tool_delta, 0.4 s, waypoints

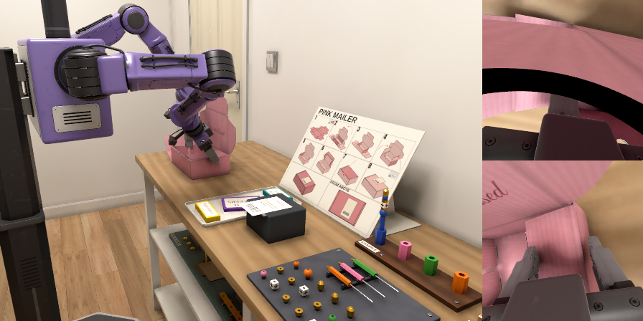R -109 392 1335, 37 80 47, 44 29 -85, 66. L -213 403 1513, 0 100 0, 46 0 -89, 0. Base. Camera 474, 0 30 95, 100 0 0

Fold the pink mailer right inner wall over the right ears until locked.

R487517523477500485501 L500500506500499500500 B500500500
